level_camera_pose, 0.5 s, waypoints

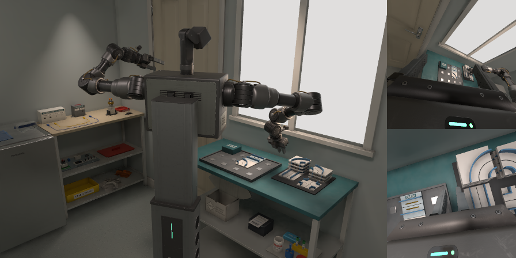R 535 737 1789, 42 82 38, 67 0 -74, 22. L -219 258 2010, 85 36 40, 52 -41 -75, 110. Base. Camera 1690, 0 32 95, 100 0 0
R634684697542582538567500426022 L445565753585536540552459425110 B500500500

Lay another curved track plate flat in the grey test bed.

R651686694550581530552500414022
